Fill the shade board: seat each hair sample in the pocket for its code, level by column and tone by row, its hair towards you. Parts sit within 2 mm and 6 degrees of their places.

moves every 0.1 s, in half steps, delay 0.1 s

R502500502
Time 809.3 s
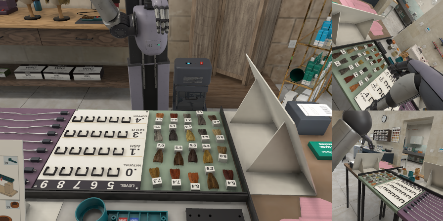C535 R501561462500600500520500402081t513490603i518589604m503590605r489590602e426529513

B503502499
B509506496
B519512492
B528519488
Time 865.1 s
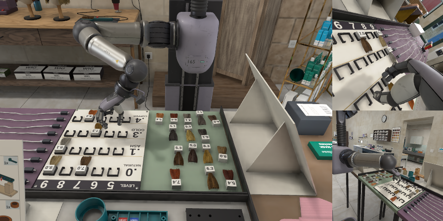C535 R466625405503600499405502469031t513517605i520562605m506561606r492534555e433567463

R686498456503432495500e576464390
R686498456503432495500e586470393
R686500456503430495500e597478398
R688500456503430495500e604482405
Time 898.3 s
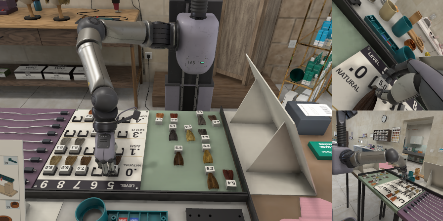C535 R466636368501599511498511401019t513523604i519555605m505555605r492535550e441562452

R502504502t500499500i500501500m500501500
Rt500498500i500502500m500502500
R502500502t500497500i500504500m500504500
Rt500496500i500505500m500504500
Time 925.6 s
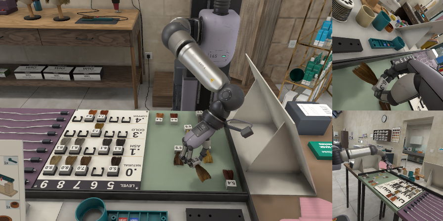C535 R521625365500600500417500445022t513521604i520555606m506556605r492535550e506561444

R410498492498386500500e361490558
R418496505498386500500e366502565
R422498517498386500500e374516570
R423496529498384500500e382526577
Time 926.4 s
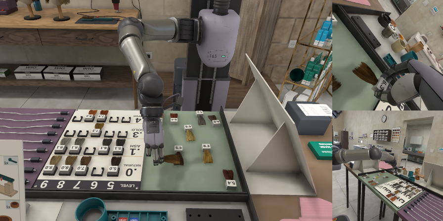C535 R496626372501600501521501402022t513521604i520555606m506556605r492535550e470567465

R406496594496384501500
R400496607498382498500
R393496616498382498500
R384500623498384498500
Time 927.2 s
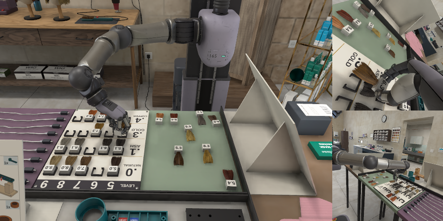C535 R462628404501600500597499477022t513521604i520555606m506556605r492535550e460576476

R443530554502456500500
R468520531502474502500
hold
hold
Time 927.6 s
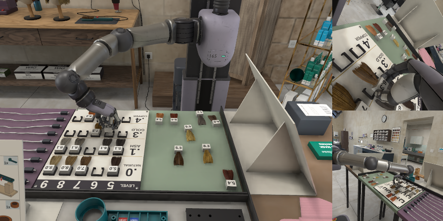C535 R455632411501600500600499496022t513521604i520555606m506556605r492535550e461578474

hold
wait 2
R502508502502500500500
R502516502504500497500
R502522502
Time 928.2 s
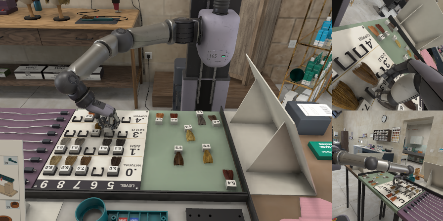C535 R454632411501600501600499497022t513521604i520555606m506556605r492535550e462578473

R502522502
R502518502
R502514502t500505499i500496499
R502510502t500502500i500499500m500499500
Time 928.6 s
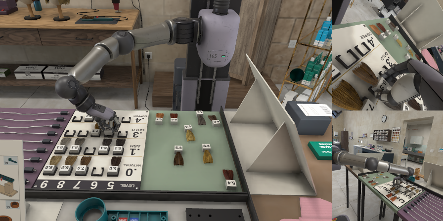C535 R455636411502600502600498497022t512521604i520555606m506556605r492535550e463580472

R502508502t501499500i500501500m500501500
Rt501498500i500503500m500503500
Rt501497500i500504500m500504500
Rt500496500i500504500m500505500
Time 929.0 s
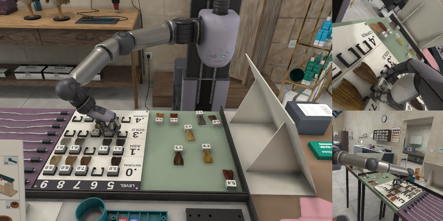C535 R455637411502600502600498497026t513519605i520557606m506558605r492535550e463580472

Rt500497500i500506499r500499503
Ri500504499r500499504
Rr500499504
Rr500500503
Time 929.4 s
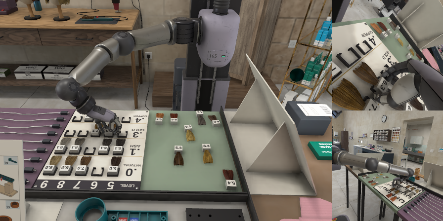C535 R455637411502600502600498497034t513516605i520563605m506562605r492534553e463580472

hold
Ri500499500
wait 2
R504488501
R504478501
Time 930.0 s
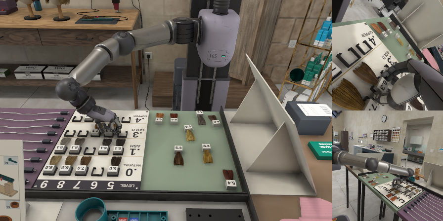C535 R455637411502600502600498497034t513516605i520562605m506562605r492534555e463580472

R515462506
R528450510e478484533
R553446519e469486555
R581450529
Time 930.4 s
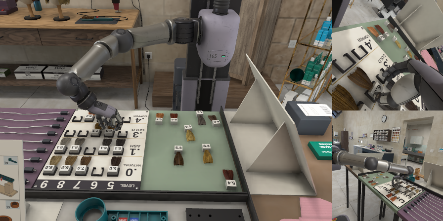C535 R458631412502600502600498497034t513516605i520562605m506562605r492534555e460578476

R611462541498500502500
R636476550
R653486555
R662494558498498500500
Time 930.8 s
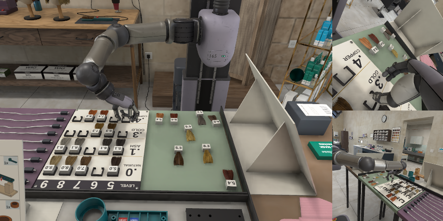C535 R475626418500600502600500497034t513516605i520562605m506562605r492534555e455576488

R664502558
R662510558
R647522554
R628532547500500500500
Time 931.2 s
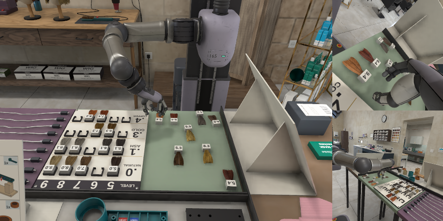C535 R499627426500600501600500497034t513516605i520562605m506562605r492534555e454577493

R598536535
R570534525
R540522515
R521512509
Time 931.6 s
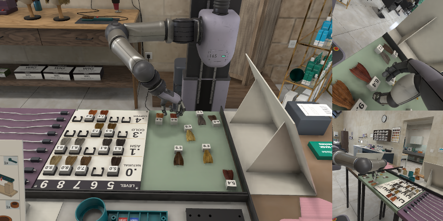C535 R512633431500600501600500497034t513516605i520562605m506562605r492534555e454577492

hold
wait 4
R502498500498500500500
R502500498
hold
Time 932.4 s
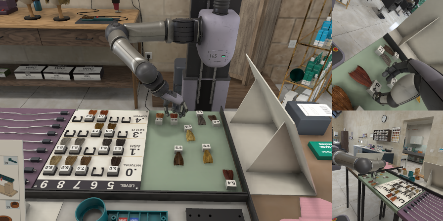C535 R513633431500600501600500497034t513516605i520562605m506562605r492534555e454577492

hold
hold
hold
R502514500
R502528500
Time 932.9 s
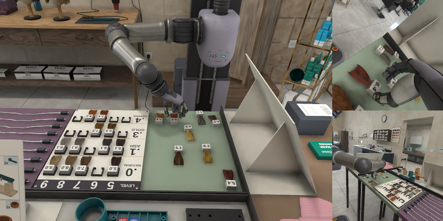C535 R513634431500600500600500497034t513516605i520562605m506562605r492534555e454577492

R502536502
R500532502t500504500i500496500m500496500
R500522502t500505500i500495500m500495500
R502512500t500505500i500495500
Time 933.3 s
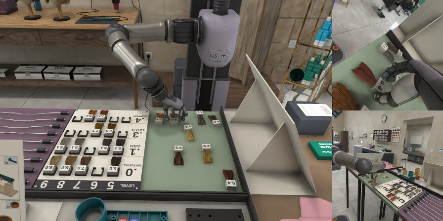C535 R513639431500600500600500497029t513518605i520559605m506559605r492534555e454578491

R502506500t500505500i500495500m500495500
Rt500504500i500495500m500495500
Rt500499500i499500500m500498500
Rt500505499i499499499
Rt500507498i499498499m499499499r500500498
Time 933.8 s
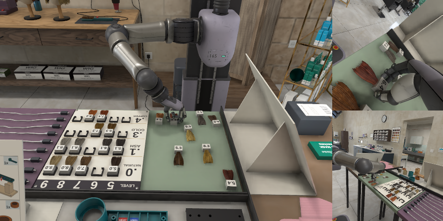C535 R513639431500600500600500497023t513520605i520556605m506556605r492534555e454578491

Rt500508498i500497499m499498499
R502498500r500500498
R502488500m500497499r500500498
R502476500t501506499r500500498
R498456500r500500498
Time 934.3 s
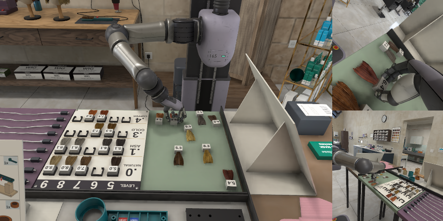C535 R513638431500600500600500497022t512521604i520556605m505557605r492534552e454578491

R492440501
R472434502r500501498
R448440503
R411456502502498500500
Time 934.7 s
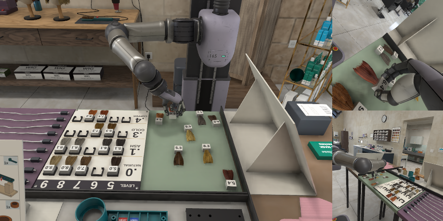C535 R509630431500600500600500497023t513521604i520556605m505556605r492535550e453577494

R379474503
R353488502
R337496503
R329502504
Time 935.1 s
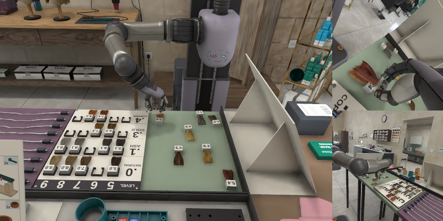C535 R489627431500600501600500498023t513521604i520556605m505556605r492535550e452578500

R331506503502498502500
R343516504
R363524505
R398526504
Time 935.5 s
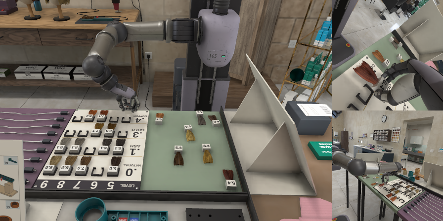C535 R465629432501600501600499499023t513521604i520556605m505556605r492535550e452578501

R428524502
R460516502
hold
hold
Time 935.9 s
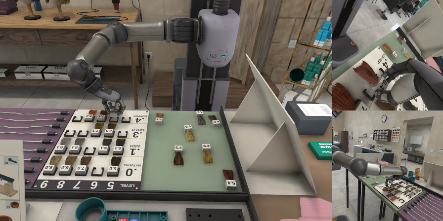C535 R455632432500600502600500499023t513521604i520556605m505556605r492535550e453578498

hold
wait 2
R502508500
R500518500498498500500
R500524500
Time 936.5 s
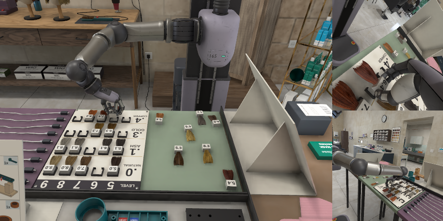C535 R455632432500600502600500499023t513521604i520556605m505556605r492535550e453578498

R502522500t499506499
R502518500
R502514502t500504499
R502510500t501502500i500499500m500499500
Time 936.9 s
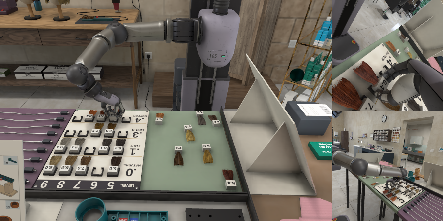C535 R455636432500600501600500500023t512521604i520556605m505556605r492535550e453578497

Rt501499500i500501500m500501500
R502502500t501498500i500503500m500502500
Rt500497500i500504500m500504500
Rt500496500i500504500m500504500
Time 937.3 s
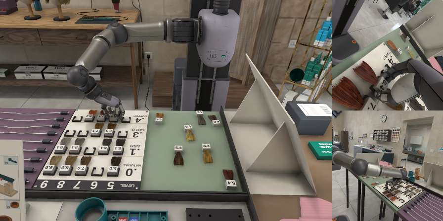C535 R455637432500600501600500500026t513519605i520558605m505558605r492535550e453578497

Rt500497500i500503500m500504500r500499502
Ri500502500r500499504
Rr500499504
R502496502r500500504
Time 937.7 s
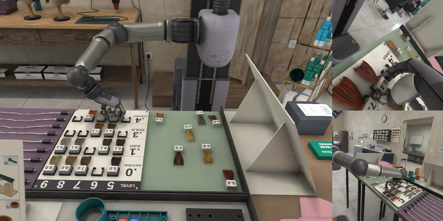C535 R455637432500600501600500500033t513516605i520562605m505562605r492534552e453578497

R502488502
R504478501t500501500
R514460502500492500500t500506499i500498500m500497499r500500499
R533446503500484502500t500501500i500501500m500499500r500500501
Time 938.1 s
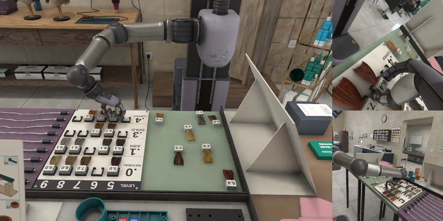C535 R455635432500600501600500500033t513517604i520562605m505562605r492534555e453578498

R564442509500466502500t500504500i500498500m500498500r500500499
R597446515499446504500t500498500i500500501m500500501r500500501
R634460520499426504500i500499500
R663476524499410504500t500498500e505494465
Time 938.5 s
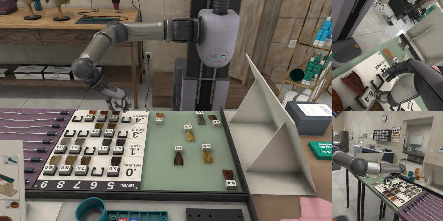C535 R464627433498600500598501518029t513519604i520561606m505561605r492534555e453577498

R682488527499400504500e512492442
R690496530497394505500e521492422
R692498532497392505500e531488405
R692500532494390503500
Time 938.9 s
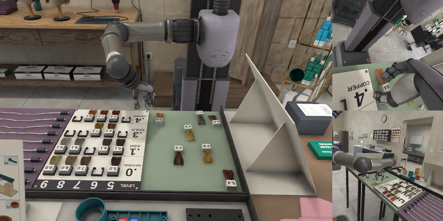C535 R491625437496600497576505564031t513518604i520561605m505561606r492534556e455575488

R692504532496390501500
R688512530496394501500
R672526529496402501500
R649538526496416501500
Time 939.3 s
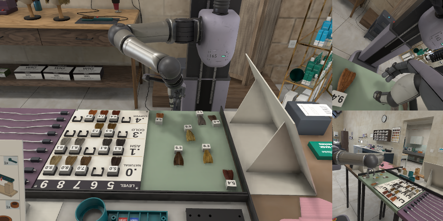C535 R519626441497600493529508595031t513518604i520561605m505561606r492534556e466572468

R614540520496436499500e583510412
R579536515498456498500
R548524509498474498500
hold
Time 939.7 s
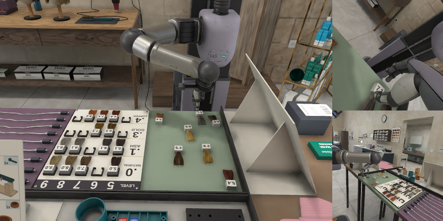C535 R537632444500600491495509599031t513518604i520561605m505561606r492534556e477574456

hold
hold
hold
hold
R500514502
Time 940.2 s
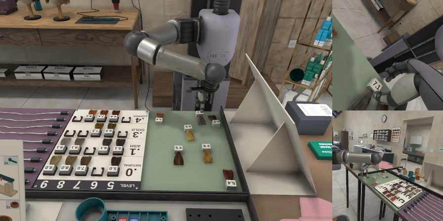C535 R539633444501600490492510599031t513518604i520561605m505561606r492534556e478574455

R500528502
R500536502
R502532500t500504500i500496500m500495499
R502522500t500505500m500494499
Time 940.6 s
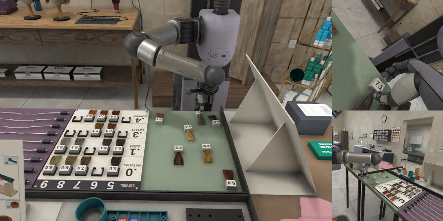C535 R538637444501600490492510599030t513518604i520561605m505561606r492534556e479576455

Ri500496500
R502506502t500504500i500496500m500495500
Rt500504500i500496500m500496500
Ri500495500m500501500
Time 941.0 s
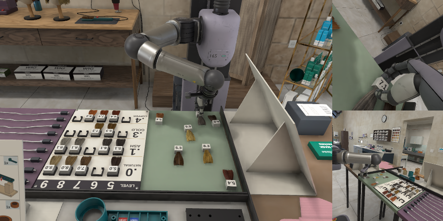C535 R538639444501600490492510599021t513522604i520555605m505555605r492534556e479576455

Rt500501500i500499500m500499500
Rt500506498i499498499m500497499r500500498
hold
R502500500t500507499i499497499m500496499r500500497
R502490500
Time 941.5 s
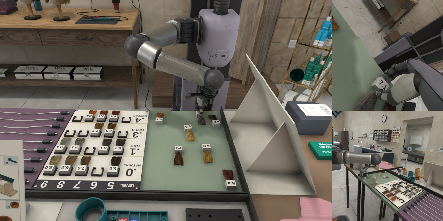C535 R538639444501599490492510599019t513523604i520554605m506554605r492534554e479576455

R502476500r500500498
R498456500500502500500r500500498
R492438499500506500500
R473430494500516500500e468480529
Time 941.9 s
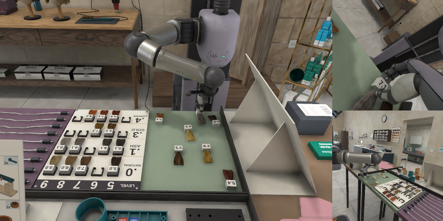C535 R538634444501600490493510599019t513523605i520554605m506554605r492534551e478574455

R449434485500530500500r500501498e452482545
R420450475500552500500e434492566
R396468464500572500500e427498581
R387484455500590500500e429504587
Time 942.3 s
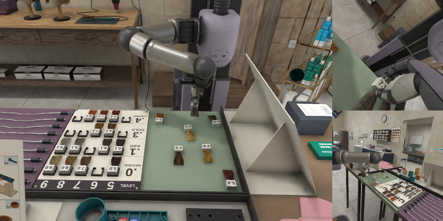C535 R528626440499599490514510598019t513523605i520554605m506554605r492535549e470572464

R388492449500600500500e437508586
R397496442500606502500e451512571
R405498439500608502500
R410498434500608502500
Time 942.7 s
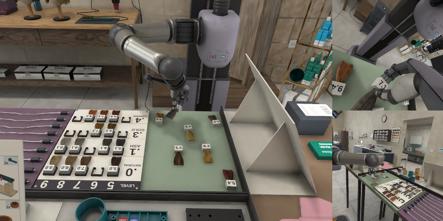C535 R512625432494600492563510577019t513523605i520554605m506554605r492535549e461573475

R411500430500610502500
R413500425500610500500
R413498423498610500500
R412498421498608500500
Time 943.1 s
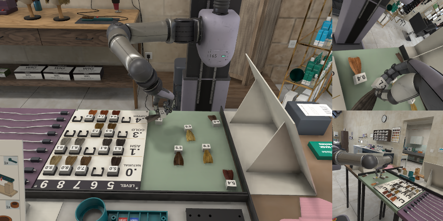C535 R498625421490600498595510530019t513523605i520554605m506554605r492535549e458574481

R408498420500608502500
R404498421500608502500
R400498421500610502500
R396498424500610500500e497506506
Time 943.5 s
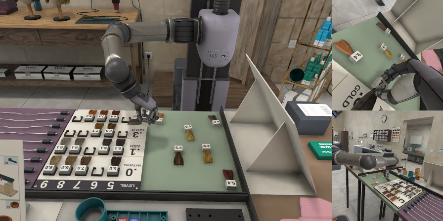C535 R484625409490599504596511474019t513523605i520554605m506554605r492535549e457574484

R390498424498610500500
R387498429498608500500
R382500436498608502500
R379502442500608502500
